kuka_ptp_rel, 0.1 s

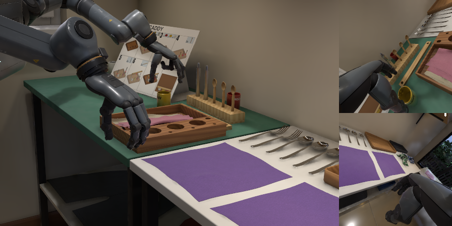R joints 105 110 -124 136 48 -56 85, 507 -368 946, 0 -1 -100, 91 -41 1, 55, tips 16 11 124, 27 82 125, 6 83 125, -16 83 121. L joints 43 98 -59 127 50 -53 73, 548 337 915, 0 0 -100, -98 -19 0, 85, tips 17 2 124, 28 -98 125, 6 -100 125, -13 -40 66. Torso joints 600. Base. Camera 646 -1252 1264, -5 96 -29, 100 6 2

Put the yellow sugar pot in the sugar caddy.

R: GRIP(55.8)
L: PTP_REL {A1 -0.58, A2 -0.34, A3 -0.34, A4 -0.29, A5 -0.90, A6 0.67, A7 0.01}
L: GRIP(79.9)
L: SET_thumb({thumb_x 0.0, thumb_y -1.5, thumb_z 0.2})
L: SET_index({index_x -0.1, index_y 2.0, index_z -0.7})
L: SET_middle({middle_x 0.0, middle_y 1.5, middle_z -0.2})
